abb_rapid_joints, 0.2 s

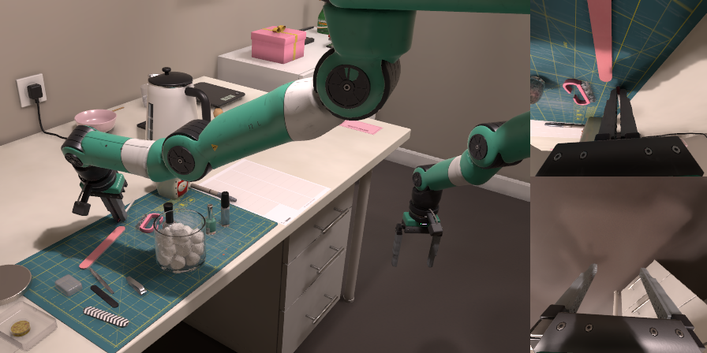R joints -18 44 11 0 -55 18, 390 -76 581, 0 0 -100, 0 100 0, 80. L joints 67 51 37 -153 82 102, 301 632 757, 45 -8 -89, 16 99 -1, 4. Torso joints 264. Base. Camera -685 335 1384, 88 -2 -47, -1 -100 3
T_ROB_R: MoveAbsJ [-17.6,44.3,10.9,0.0,-55.1,17.6], vmax, fine, tool0;
T_ROB_R: g_MoveTo 80.0;
T_ROB_L: MoveAbsJ [67.0,50.9,37.1,-153.4,82.3,101.7], vmax, fine, tool0;
T_ROB_L: g_MoveTo 4.4;
Set_torso [263.7];
Set_base [0.0,0.0,0.0];

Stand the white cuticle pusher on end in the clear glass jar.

T_ROB_L: MoveAbsJ [66.7,49.8,41.3,-154.2,84.8,101.5], vmax, fine, tool0;
T_ROB_L: g_MoveTo 0.0;
Set_base [0.0,-0.1,0.0];
